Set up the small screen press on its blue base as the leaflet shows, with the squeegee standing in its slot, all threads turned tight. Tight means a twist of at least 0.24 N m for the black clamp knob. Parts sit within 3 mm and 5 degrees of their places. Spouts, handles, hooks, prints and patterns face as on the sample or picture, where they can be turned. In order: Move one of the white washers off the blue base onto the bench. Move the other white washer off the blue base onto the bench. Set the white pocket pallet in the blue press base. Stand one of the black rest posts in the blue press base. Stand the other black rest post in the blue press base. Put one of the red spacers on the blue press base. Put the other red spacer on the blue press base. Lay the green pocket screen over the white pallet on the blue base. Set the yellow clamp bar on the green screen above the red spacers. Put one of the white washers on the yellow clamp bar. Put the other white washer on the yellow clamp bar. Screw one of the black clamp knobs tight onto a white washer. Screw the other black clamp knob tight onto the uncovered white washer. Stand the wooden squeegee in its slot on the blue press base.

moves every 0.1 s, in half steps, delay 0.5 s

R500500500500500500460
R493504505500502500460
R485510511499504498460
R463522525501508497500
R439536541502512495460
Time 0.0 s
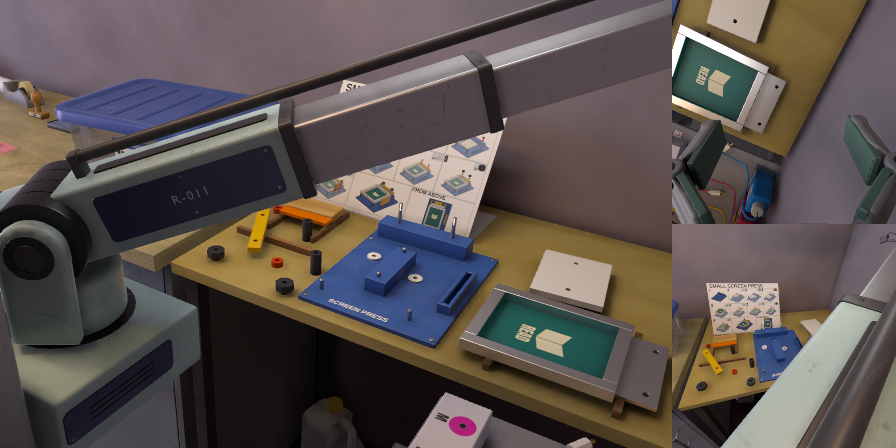C527 R630573455506595530600495496096e603527437

R418548557503516492482
R401558568505520491500
R393562576505522491500
R387566576505522491500
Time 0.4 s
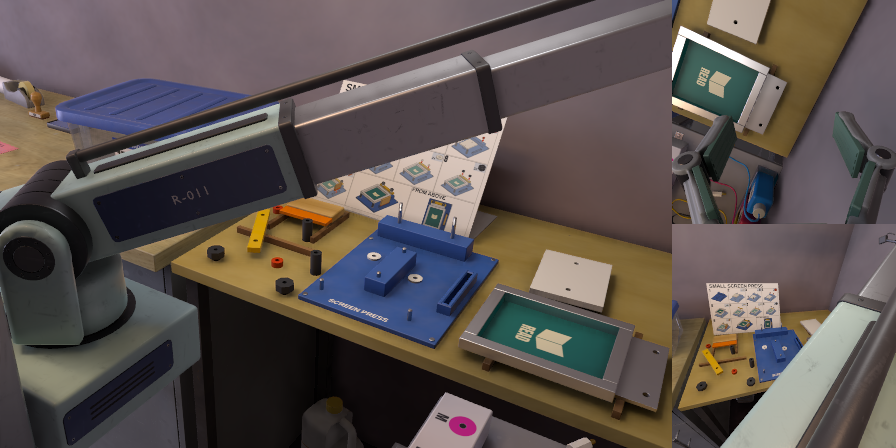C527 R629574456507595530600494494070e602528438

R386566579508520492500
R386566579508520492500
R386566579508518494500
R386566579508518494500
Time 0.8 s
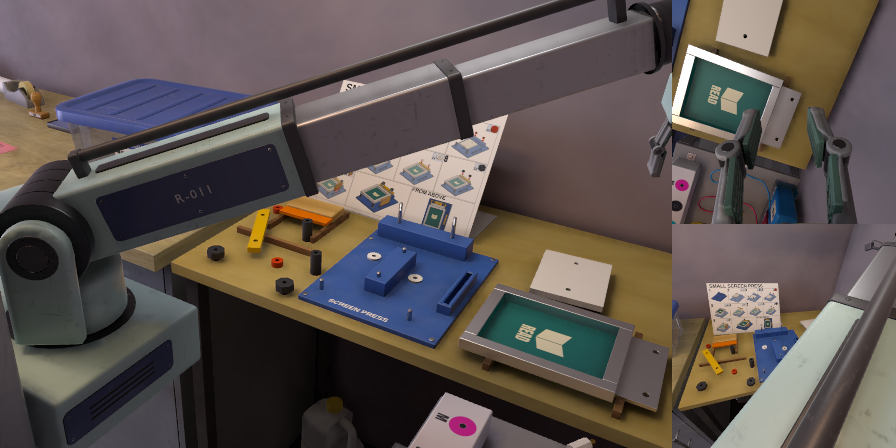C527 R615583466514594531598490484040e583537446

R385566577510516493500
R385566577511516495500
R385566577512516497500
R386566579510514498500
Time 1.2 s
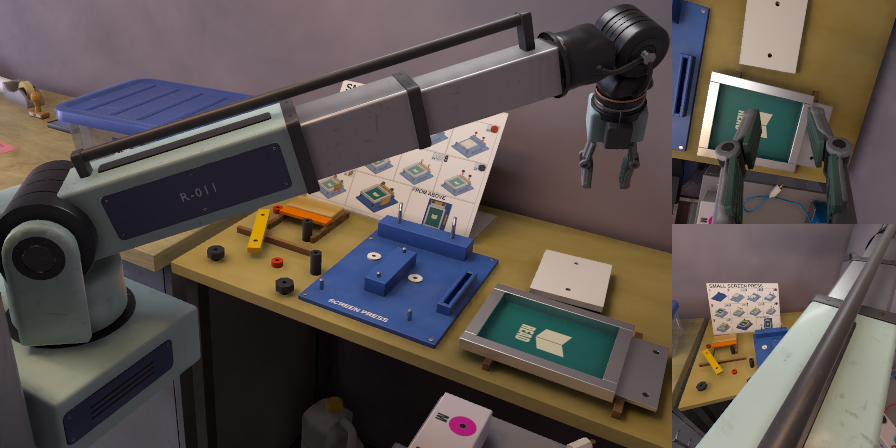C527 R597593479522592532595487473040e561548456

R388566578511512500500
R388568578511510500500
R387570576512510502500
R387572576512508503500
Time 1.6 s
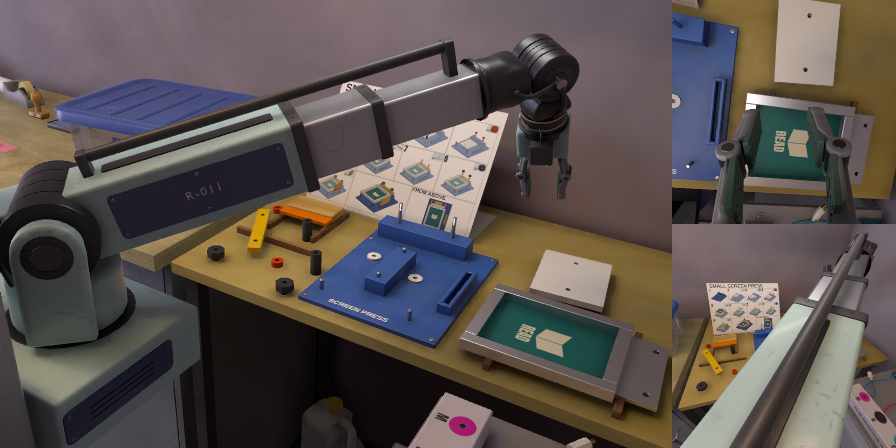C527 R579604491527590535592486464040e540559465

R387574576510508504500
R389576575510508504500
R390578575509506507500
R392580572509506507500
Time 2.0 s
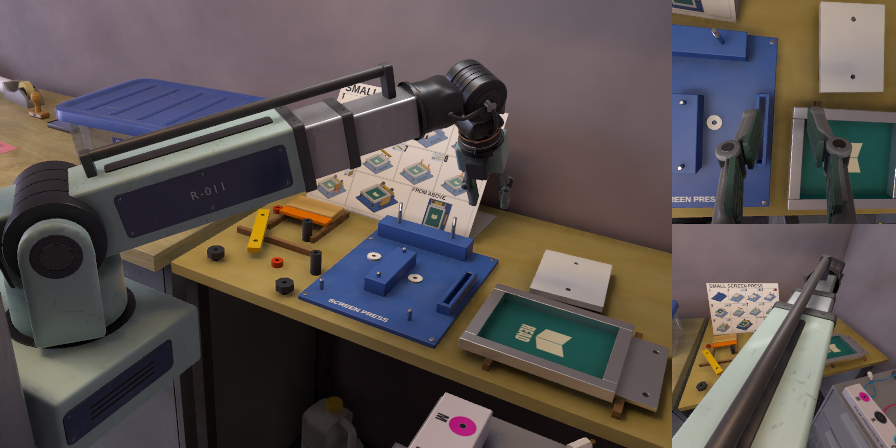C527 R561614503530588538589488457040e521570473

R395580570508504509500
R402576566506504508500
R417564555506502508500
R438550539
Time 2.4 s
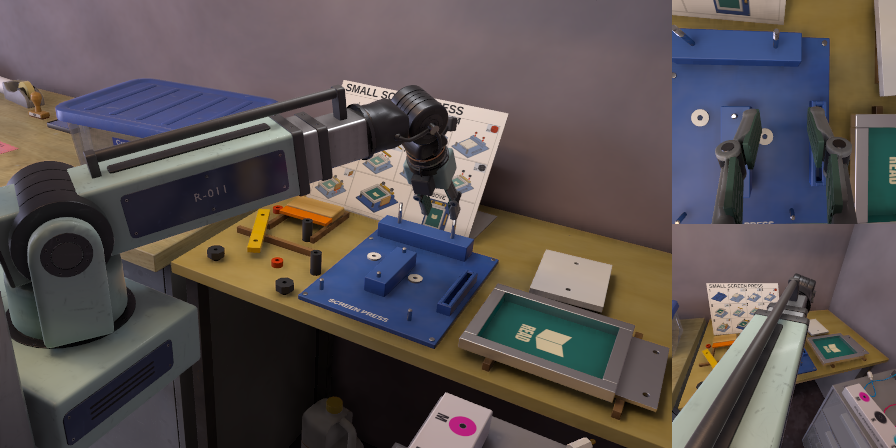C527 R544626515530586541588492452040e505580480

R461530525
R479516513502500504500
hold
hold
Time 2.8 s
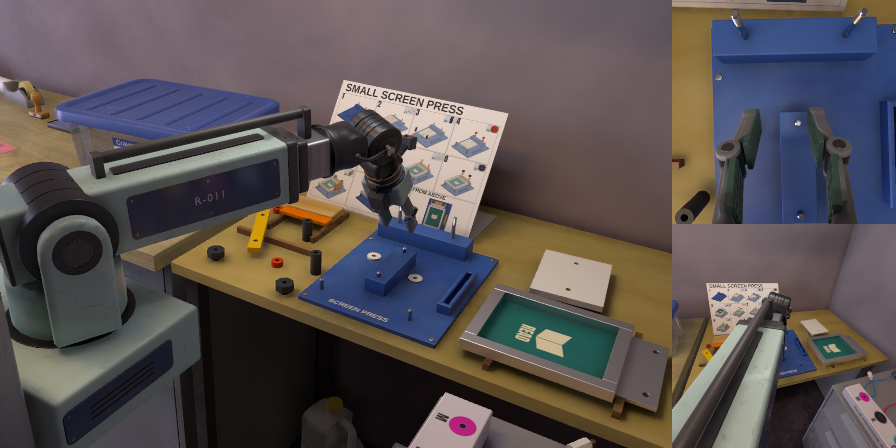C527 R528638526528586544587498450040e492590486

hold
R500502500
R497510499
R497520497
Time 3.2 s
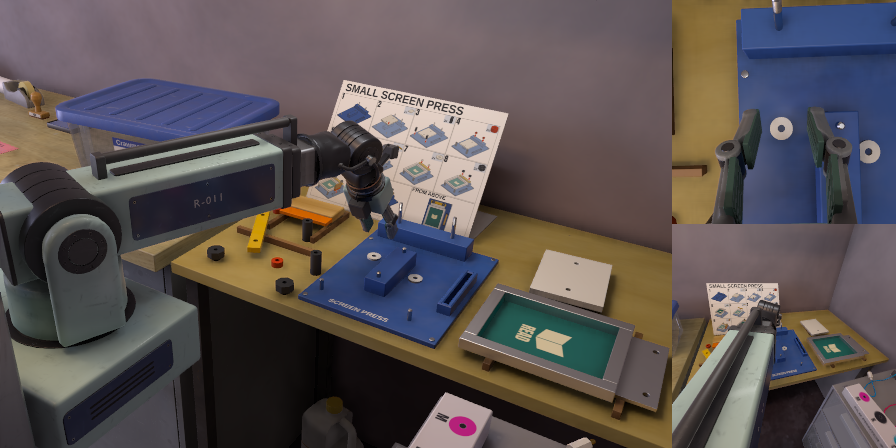C527 R523642529526586545586500450040e489593488

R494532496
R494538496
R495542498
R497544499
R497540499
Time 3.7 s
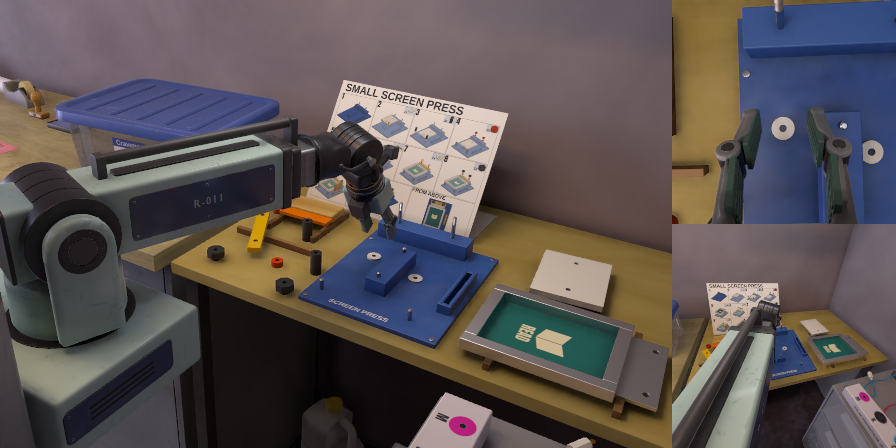C527 R523643529526586545586500450040e489594488

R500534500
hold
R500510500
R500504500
